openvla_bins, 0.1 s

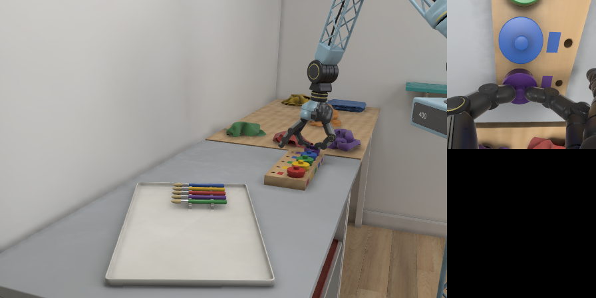R 322 -5 1840, -9 96 27, -93 -18 31, 12, tips 0 -20 158, 30 105 171, 0 15 160, -30 106 170. Base. Camera 510, 4 -97 -25

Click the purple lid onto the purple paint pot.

128 128 128 128 128 128 0 128 129 127 128 126 129 128 127 128 128 127 129 128 128 128
